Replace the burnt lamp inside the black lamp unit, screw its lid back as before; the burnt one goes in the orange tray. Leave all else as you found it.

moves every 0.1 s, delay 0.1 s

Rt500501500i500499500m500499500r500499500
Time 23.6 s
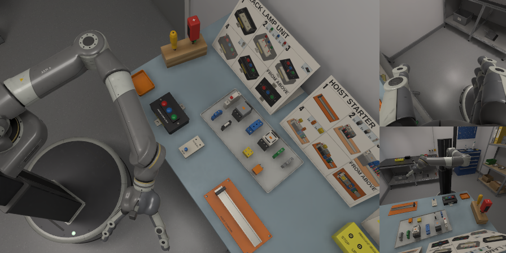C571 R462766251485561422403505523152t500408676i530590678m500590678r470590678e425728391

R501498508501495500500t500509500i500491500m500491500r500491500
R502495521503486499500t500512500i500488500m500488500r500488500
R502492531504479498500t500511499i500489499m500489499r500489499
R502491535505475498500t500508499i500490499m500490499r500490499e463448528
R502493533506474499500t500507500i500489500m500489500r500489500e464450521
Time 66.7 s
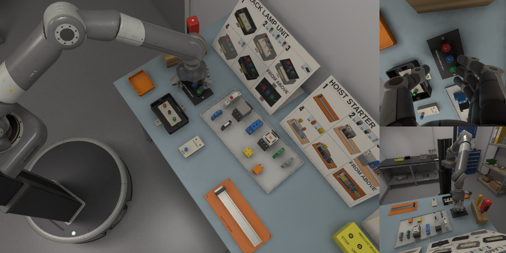C571 R503802402499600507597500524061t500457676i530541678m500541678r470541678e419686384

Ri500501500m500501500r500501500
Rt500492502i500511502m500508502r500512502
Rt500476505i500535501m500523504r500536501
Rt500461503i500563491m500533503r500564491
Rt500459498i500567481m500541498r500563483
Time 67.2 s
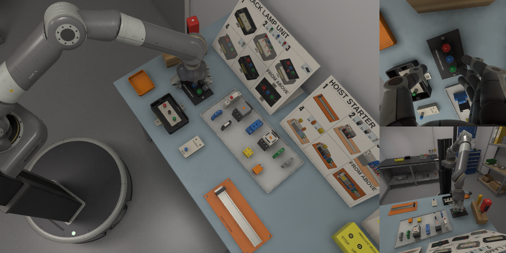C571 R503802402498600506597500524088t500444679i530562681m500555681r470563681e419686384

Rt500472496i500549478
Ri500522486r500519488
Rt500491497i500510492r500512491
Rt500495498r500509493
R499499500500501500500t500502499m500496500r500507495
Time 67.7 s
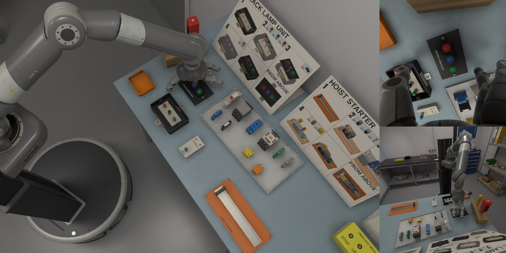C571 R503802402498600506597500524152t500409676i530623658m500590678r470620661e419686384

R494493497501505500500t500512500m500488500
R488487493501510500500t500512500r500501499
R486485491502515500500t500511499m500490499
R487487492504519500500t500508499m500490499
R489489491504522500500t500507500m500489500
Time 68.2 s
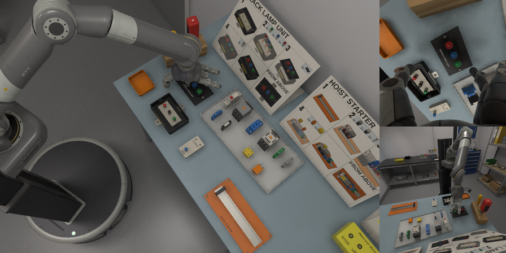C571 R499797399500600510600499505131t500422676i530625657m500576678r470624657e414679384

R490491491504522500500t500506500m500488500
R491493492504521500500t500506500m500488500e487488502
R491495492503521500500t500507500m500488500
R491496492503522499500t500508500m500488500
R491496491504522498500t500508500m500488500
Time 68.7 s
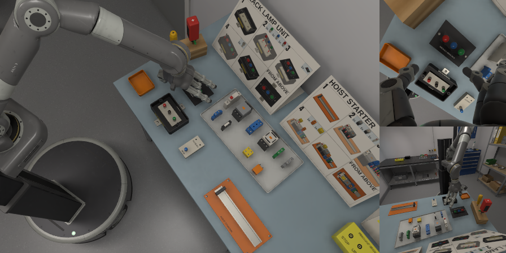C571 R493793394507599516593500463104t500431676i530625657m500558678r470624657e407671384

R492497490503521498500t500509500m500488500
R492499490503521498500t500509500m500488500
R492501491503521498500t500509500m500488500
R492502490502521498500t500510500m500488500
R493503490502522497500t500510500m500488500
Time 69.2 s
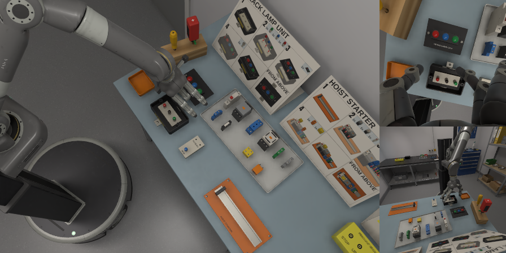C571 R489792389518597517570500428075t500442676i530625657m500540678r470624657e400665384

R493504490502522496500t500510500m500488500
R493506489502521496500t500511500m500495500
R493507489502521497500t500512500m500495500
R494507490501522497500t500512500m500496500
R494507491500522496500t500512500
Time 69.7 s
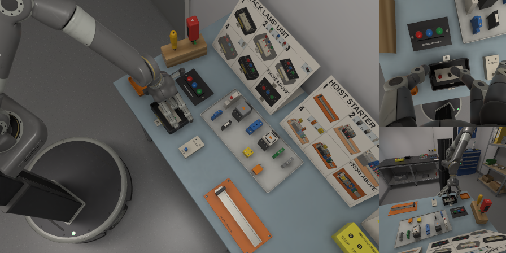C571 R486795383530595511534501406048t500457676i530625657m500528678r470624657e393663388

R493508492500521496500t500513500m500498500
R493509491500521496500t500504499m500494499r500499501e486513522
R495510491500522496500t500510497i500497503m500484495r500495505
R495510492500522496500t500503499i500500499m500498499r500501500
R494512492499521496500t500510498i500498502m500492497r500497503
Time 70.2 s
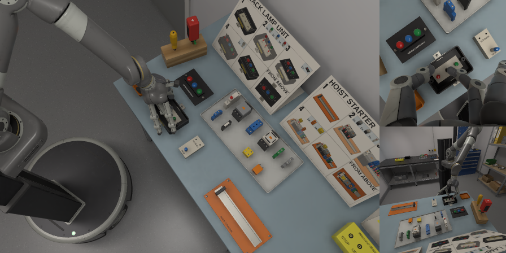C571 R482800378538592497492501400023t500470675i530623658m500517676r470623659e386669399

R495513493499519496500t500501501i500502498m500510503r500502498
R497513495499513497500
R499514497499506499500
R500513499i500502498r500504496
R500512500m500501500r500504496
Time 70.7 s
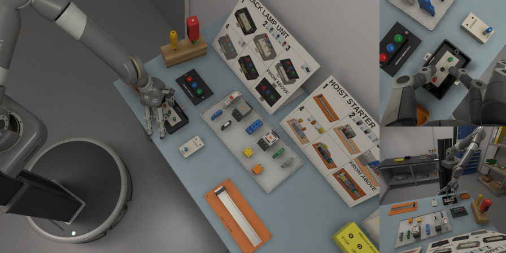C571 R481807374540590486467500406029t500473675i530622660m500525678r470622660e381681410

R499509501i500504496
R499508500t500503500i500503497m500496500r500503497
R500506499t500504500m500495500
R500505499t500504500m500495500r500503497
R500503500t500504500i500503497m500495500
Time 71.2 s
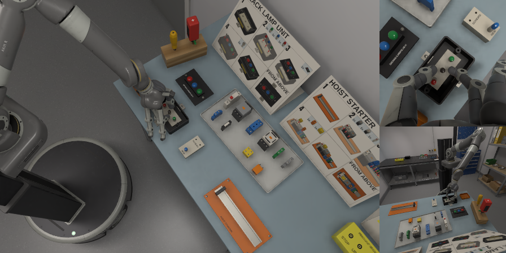C571 R481812374540590486467500405023t500475676i530622660m500522678r470621660e384683410

Rt500504500m500495500
Rt500504500m500495500
R500500500t500504500m500495500
Rt500504500m500495500
Rt500504501m500500499
Rt500503499m500493497
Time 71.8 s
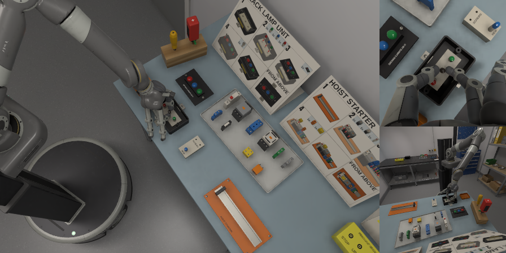C571 R481812374540590486468500405011t500481676i530621660m500516679r470621661e384684410

Rt500511495i500501499m500480491r500501499
Rt500519491i500497503m500467484r500497503
Rt500521489i500493505m500465481r500493505
Rt500521489i500492506m500465481r500492506
R500496501i500492506r500492506
R500491501t500521490i500492505r500492505
R499488500i500493504r500493504
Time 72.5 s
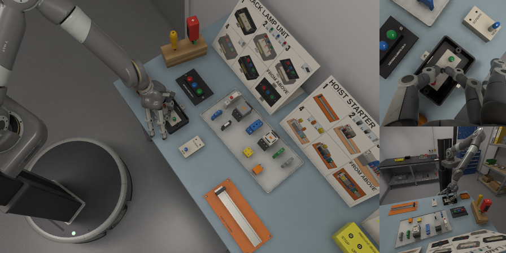C571 R481812374540590486467500405007t500483675i530612667m500514677r470612667e384683410

R500486500
R500483499i500494503r500494503
R498481502i500493504r500493504
R493482509
R485484517500499500500i500494503r500495503
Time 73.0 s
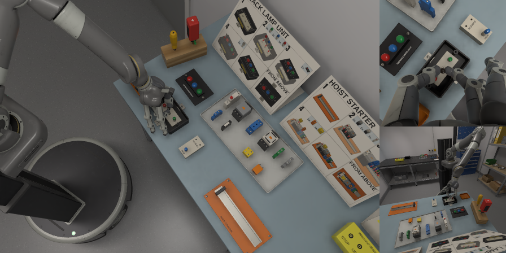C571 R480803375540590487468500405007t500484675i530602673m500514678r470602673e379679410

R477486525499498500500
R471488531499498500500
R468493536500498500500
R467499538500497500500i500498501r500500499
R467505537500497500500
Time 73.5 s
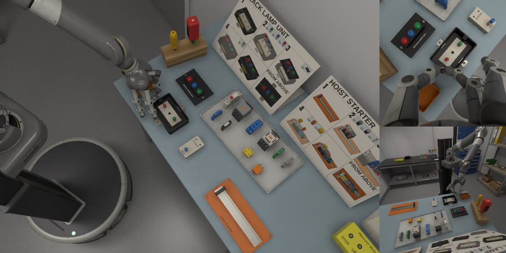C571 R467796389541590488471500404007t500484675i530596676m500514678r470597676e359677414

R467511536500498501500
R471515532499498501500i500499500r500498501
R477517526500498500500
R486518517
R493517508500499500500
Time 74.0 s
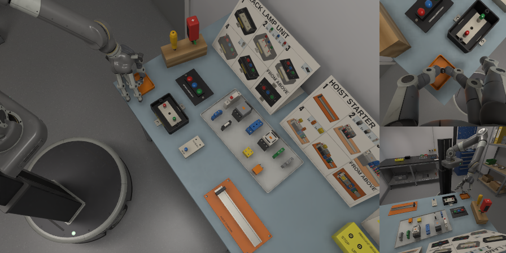C571 R450802408541590489475500403007t500484675i530594677m500514678r470596676e341684418

R498517503
R499516501
R500513500
R500509499
R500507499
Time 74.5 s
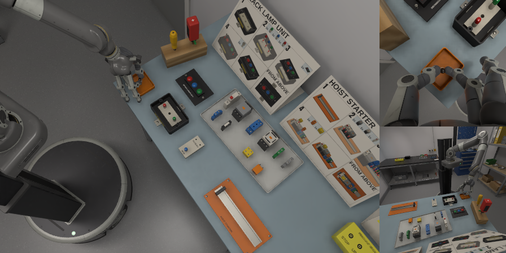C571 R449811410542590489476500403007t500484675i530594676m500514678r470595676e341689421

R500506500
hold
hold
R500501500
hold
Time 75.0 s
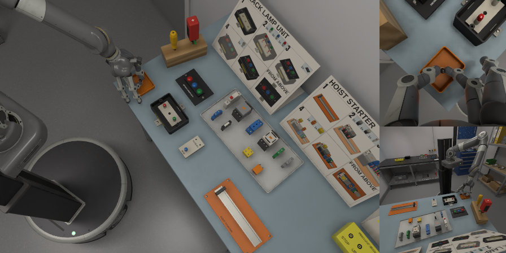C571 R449814410542590489476500403007t500484675i530594676m500514677r470595676e343690421

hold
hold
Rt500511496m500482492
Rt500500501m500499500
Rt500498500m500501500
Rt500497500m500502500
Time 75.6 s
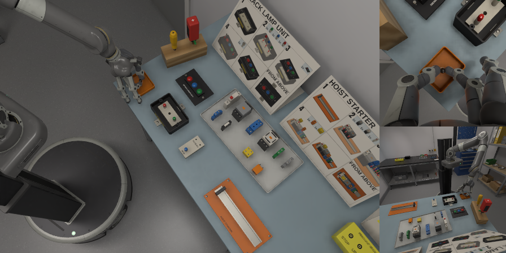C571 R449813410542590490476500403010t500482675i530594676m500515678r470595676e343690421

Rt500497499m500503499
Rt500492500i500509496m500509500r500509496
Rt500490500i500519490m500510500r500517491
Rt500493501i500520489m500507501r500523486
Ri500516490m500503500r500519487
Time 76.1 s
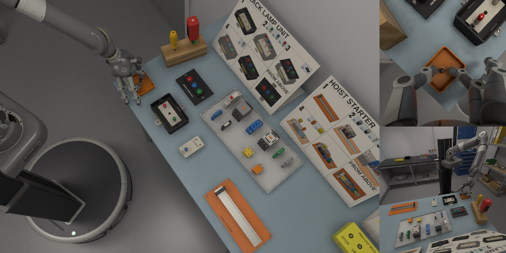C571 R449814410542590489476500403027t500474675i530607671m500524678r470606671e343690421

Ri500510492
Ri500506495r500507494
Ri500508493r500504496
R500496500i500509492r500503497
R500488500i500505496r500504496
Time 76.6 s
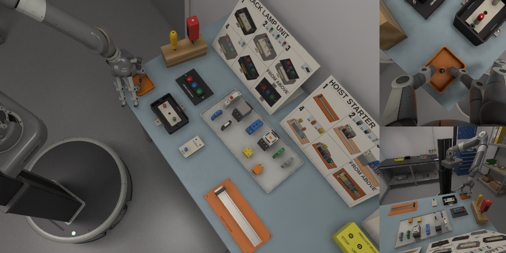C571 R449814410542590489476500403031t500472676i530620662m500526678r470621660e343690421

R501484498i500505496r500503497
R503484494i500503497
R509485485500499500500e508487494
R517485475500498500500r500503497
R523485466500498500500i500503497r500503497
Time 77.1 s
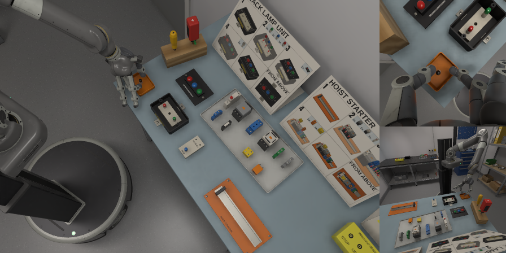C571 R451805406542590490477500403031t500472676i530622659m500526678r470619662e343684419

R526485459500498500500
R527487456500497500500r500503497
R528488455500497500500r500503497
R529489454500497500500r500503497
R529492455500497500500r500504496
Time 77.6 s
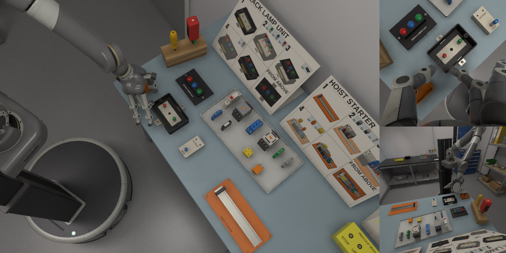C571 R466798382542590492482500402031t500472676i530622660m500526678r470616664e365669407

R529494454500497500500
R529497454500498500500r500506495e540495475
R529500454500498500500e539500478
R529503455500497500500e540504478
R529505455500497500500r500505496e539507478
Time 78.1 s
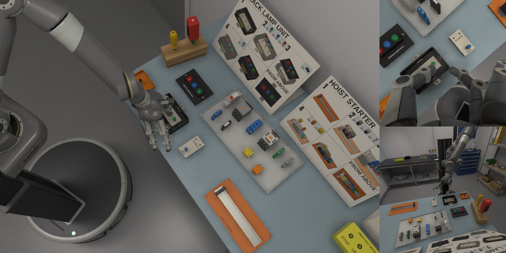C571 R483796357542590494488500401031t500472676i530622660m500526678r470617663e389663392

R528506456500497500500r500505496e537511478
R524507461r500505496e533512480
R520508468500498499500r500505496e527512483
R514509478e520511489
R506509490
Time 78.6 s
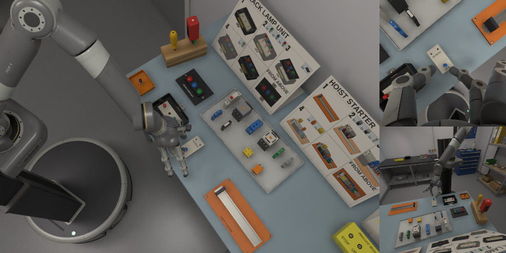C571 R496801335542591496493499400031t500472676i530622660m500526678r470623658e408669381

R502508497
R500508500500500500500r500502498
R500508500
R500509500
R500507500
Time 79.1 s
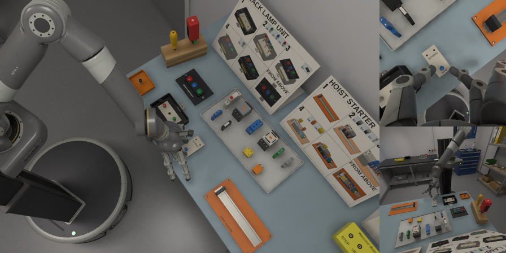C571 R497806334542591497493500400031t500472676i530622660m500526678r470623659e412673380

Rr500503497
hold
hold
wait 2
R501504501
R502508501501499500500
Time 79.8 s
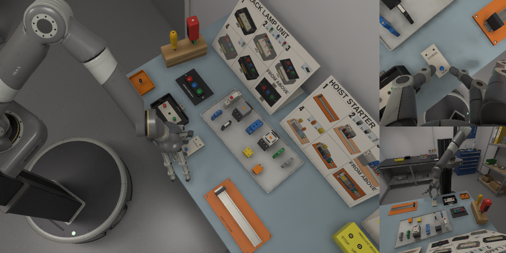C571 R497807334542591497493500400031t500472676i530622660m500526678r470622659e413674380

R501509501
R500508499t500504500i500503497m500496500r500502498
R500507500t500505500
R501506500t500505500m500496500
R501504500t500505500i500503497m500496500
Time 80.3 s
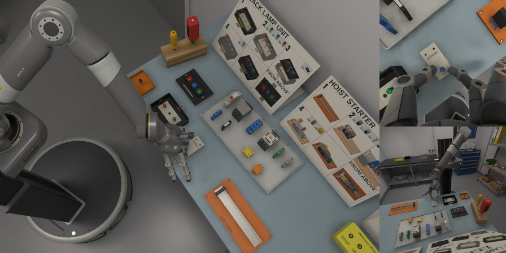C571 R498812334542591498494501400024t500475676i530621660m500523678r470622660e416678380

Rt500505500m500496500
R499500500t500505500m500496500
Rt500505500m500496500
Rt500505500m500496500
Rt500504500m500496500
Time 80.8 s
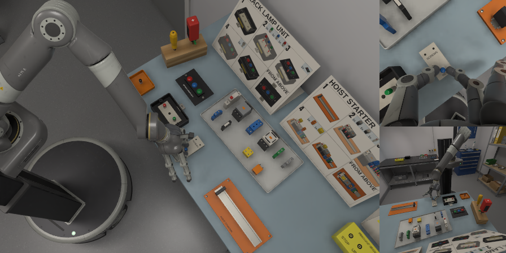C571 R498812334542591498494501400013t500481676i530621661m500518678r470621660e416678380

Rt500504499m500494498
Rt500512495i500501499m500481492r500500499
Rt500520490i500497503m500469484r500496503
Rt500522489i500493505m500467482r500493506
R500499500t500523489i500492506m500466482r500494505
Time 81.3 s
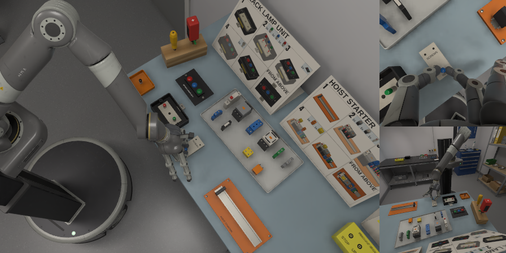C571 R498812334542591498494501400008t500484675i530618663m500515677r470616664e416678380

R500495500i500492505r500495503
R500491500i500492505r500496503
R500487500i500492505r500497502
R500484501i500492505
R498482505500501500500i500492505
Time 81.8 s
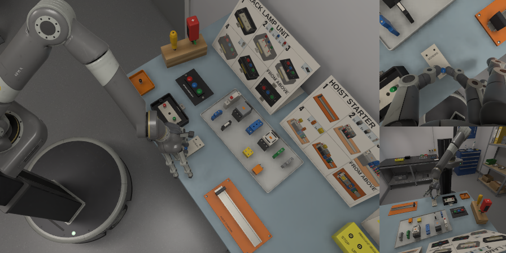C571 R498808334542590498494501400007t500485675i530606671m500515677r470608670e415676379

R495481511500502500500
R489482523500504500500r500499501
R485482533500506500500
R482485541500508500500
R481490545499509500500r500500499
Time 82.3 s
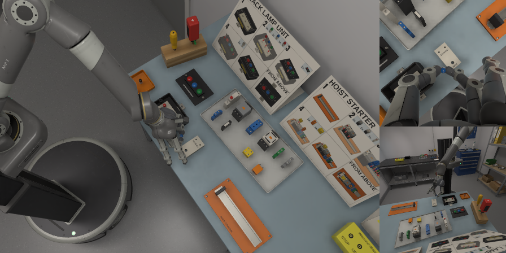C571 R492798346543590495486501401007t500485675i530599675m500515677r470607671e403668384

R480498547499509501500
R480505547500508501500
R483510541500507500500
R487513533500506500500
R491514522500504500500
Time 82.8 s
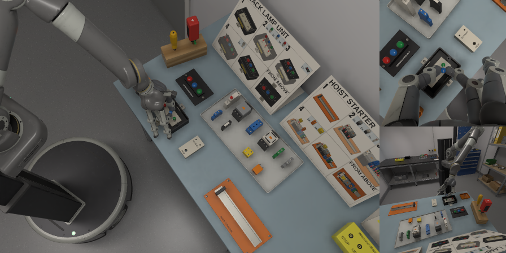C571 R482799370541591488471501404007t500485675i530599675m500515677r470602674e383673404

R495514511500502500500
R498513504
R500513500
R500512500e505509503
R500510500e503508504
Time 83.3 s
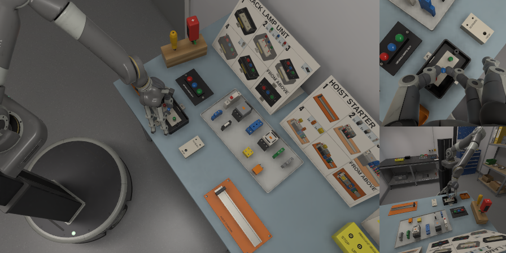C571 R480806374540591487468501405007t500485675i530599675m500515677r470602674e381680409

R500505501e502503501
Re501500499
R500500500
hold
hold
R500502500
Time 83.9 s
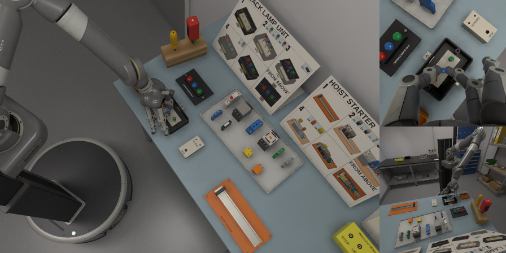C571 R480808375541591487468501405007t500485675i530599675m500515677r470602674e382682410

R501504500
R501505500
R501504500
R500504500
R500507500
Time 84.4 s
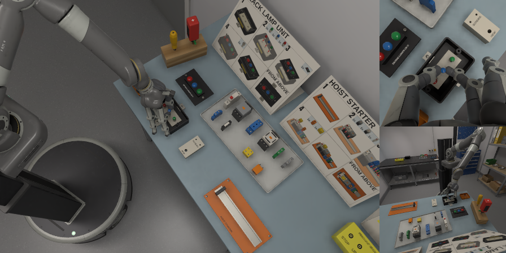C571 R481810375541590487468501405007t500485675i530599675m500515677r470602674e383683410

R500510500
R500513500
R500516500
R500518501
R500511500
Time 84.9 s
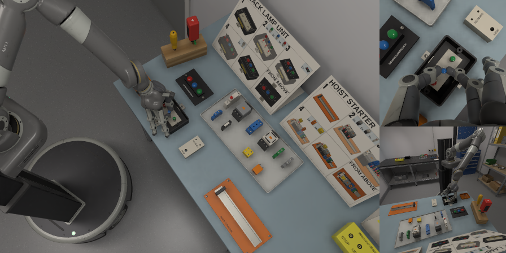C571 R481813375541590487468501405007t500486674i530599675m500516677r470602674e385684411

R500512500
hold
hold
R500508500
R500503500
R500499500
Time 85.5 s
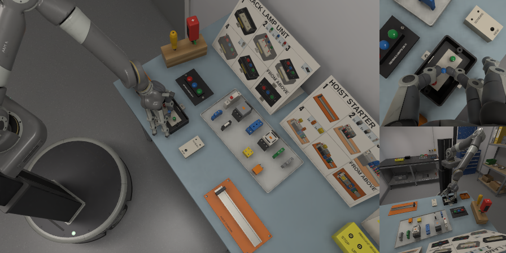C571 R481813375541590487468501405007t500486674i530599675m500516677r470602674e385684410

R500495500
hold
hold
R500496501
hold
hold
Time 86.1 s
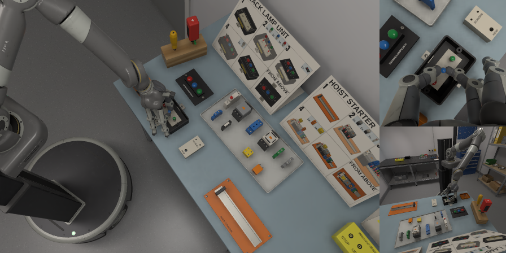C571 R481812375540591487468500405007t500485675i530599675m500516678r470602674e384684410

Rt500511495m500482492r500503498
Rt500499500m500499500r500501500
Rt500498500m500501500
R500497500t500497500m500502500
Rt500496500m500503499
Rt500491500i500507496m500507499r500507496
Rt500491500i500514491m500508499r500513491
